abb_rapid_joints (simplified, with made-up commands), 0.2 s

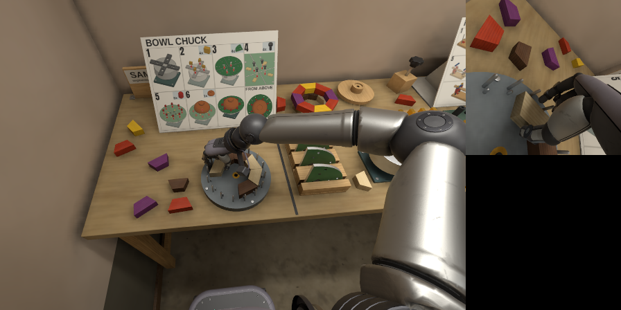R joints 102 39 61 105 -81 -30 -8, 478 4 903, 1 0 -100, 38 92 1, 27, tips 12 11 105, 12 65 106, 5 37 54, -8 35 48. Torso joints 783. Base. Head -6 54. Camera 124 -9 1446, 58 -6 -81, -10 -100 0
MoveAbsJ [102.0,39.2,61.0,105.0,-81.4,-30.0,-8.2], v10, fine, tool0;
g_MoveTo 27.3;
Set_thumb [12.4,10.9,104.7];
Set_index [12.3,64.7,105.8];
Set_middle [5.4,36.8,54.3];
Set_ring [-8.5,35.0,48.2];
Set_torso [783.4];
Set_base [0.0,0.0,0.0];
Set_head [-5.7,54.4];

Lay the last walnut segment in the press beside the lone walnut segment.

MoveAbsJ [106.5,38.5,60.2,107.2,-83.4,-31.2,-0.4], v100, fine, tool0;
g_MoveTo 36.6;
Set_thumb [12.4,5.5,104.7];
Set_index [12.4,72.7,105.7];
Set_middle [5.4,36.5,60.0];
Set_ring [-8.5,34.1,52.8];
Set_head [-5.6,54.4];
